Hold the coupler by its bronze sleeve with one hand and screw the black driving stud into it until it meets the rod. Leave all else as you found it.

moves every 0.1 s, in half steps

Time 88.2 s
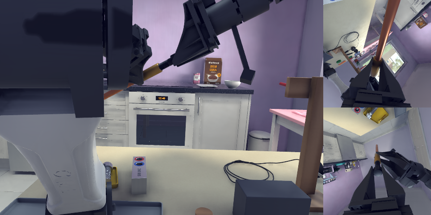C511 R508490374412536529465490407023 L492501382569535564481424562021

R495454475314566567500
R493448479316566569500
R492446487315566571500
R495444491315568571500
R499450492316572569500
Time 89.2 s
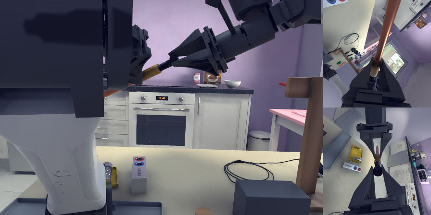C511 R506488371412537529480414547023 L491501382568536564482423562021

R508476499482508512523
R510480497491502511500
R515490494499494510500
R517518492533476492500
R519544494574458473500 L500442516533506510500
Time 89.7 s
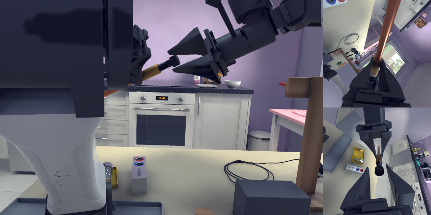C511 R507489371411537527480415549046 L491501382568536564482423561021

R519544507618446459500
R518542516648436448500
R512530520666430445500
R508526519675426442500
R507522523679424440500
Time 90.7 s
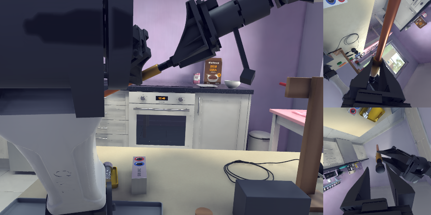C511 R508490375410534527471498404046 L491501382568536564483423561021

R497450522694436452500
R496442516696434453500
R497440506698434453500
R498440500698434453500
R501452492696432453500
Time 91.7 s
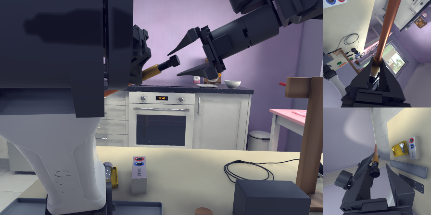C511 R507489375410536525540590515046 L491501382568536564483423561021

R503456490526492505500
R505464491
R507468491511498505490
R507464489510500503500
R510460487508500503460
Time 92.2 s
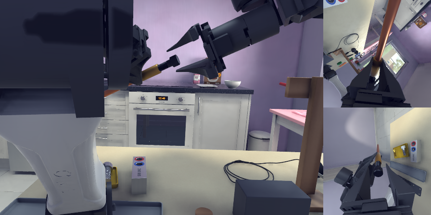C511 R506487375410535526540589521046 L491501382568536564483423561021

R510458487506500503460
R512458487506500503460
R511458489506500503469
hold
hold
R511464493499502506500
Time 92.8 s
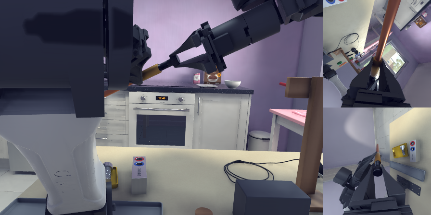C511 R506487374410536526541589521023 L492501382568535564482423561021

R516496502461520509500
R521530511415538515500
R521540507372556526500
R516542498341566532500
R509540489324572538500
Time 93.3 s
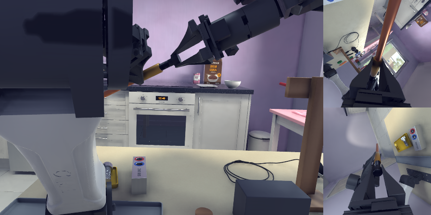C511 R507488375410535526531593481023 L492500382569535564482423561021

R508536483315574541500
R507530479311574542500
R503524476309574546500
R497508477308570550500
R491492477309568556500
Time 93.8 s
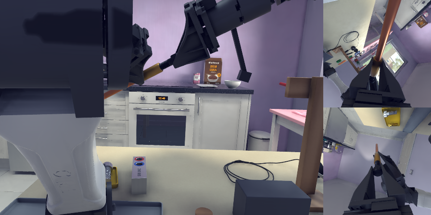C511 R507489375410535527487539409023 L492500382569534563481424562021

R493478475311566560500
R497466473312564563500
R497458473312562565500
R495454477312562567500
R494452483312562569500
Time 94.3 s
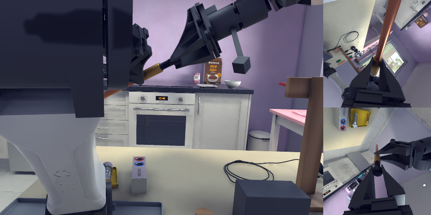C511 R507490373411535529455442432023 L492500382569535564481424562021

R498448486314562569500 L493444519
R500456484314566567500
R502464484321566562500
R504468486356552550500
R505472489399534535500
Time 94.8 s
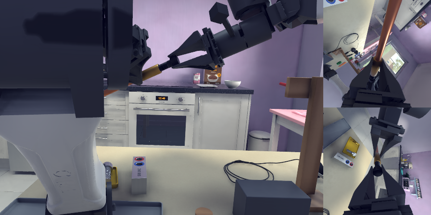C511 R506489372411534529473407526023 L491501382568535564482423561021

hold
hold
R511480493480500514523
R517490494495492511500
R517516492531474494500
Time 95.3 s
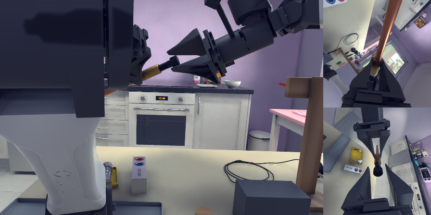C511 R506489372410534528483415550046 L491501382568535565482423561021

R519540496574460475500
R519540509618448461500
R516536516649440453500
R510524519668434449500
R508522519676430446500
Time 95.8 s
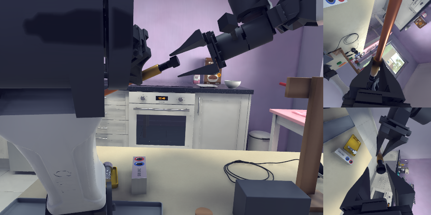C511 R508491373410534526464407496046 L491501382568535565482423561021

R507520523683428445500
R506516529685430443500
R503508527687430441500
R499500526689432444500
R499480526692436448500
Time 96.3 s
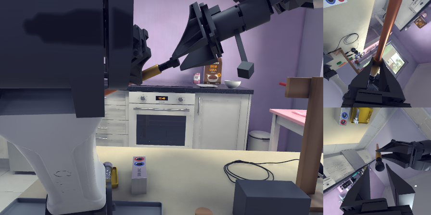C511 R509490375409532526464467413046 L491501382568535565482423561021

R499462524696440453500
R499452520697440455500
R498442512699440457500
R500440502699440457500
R499438494701440457500
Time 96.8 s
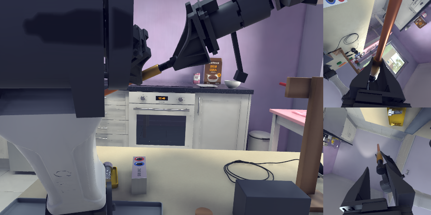C511 R507488377408532525501564423046 L491501382568535565482423561021

R500450488699438455500
R502466484691440456500
R504472488652452465500
R503472490608468478500
hold
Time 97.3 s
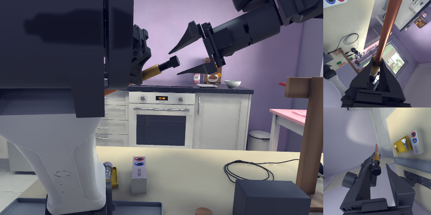C511 R507489375409534524537593506046 L491501382568535565482423561021

hold
R505460495526494505460
R507468493517496506460
R507474493511498505460
hold
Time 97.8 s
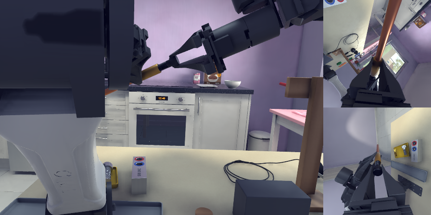C511 R507487375409533525538590521023 L491500383567535565482422561021

R507476495501500508500
R512506500463516509500
R518538504416534511500
R518544498372550522500
R515544492339560528500
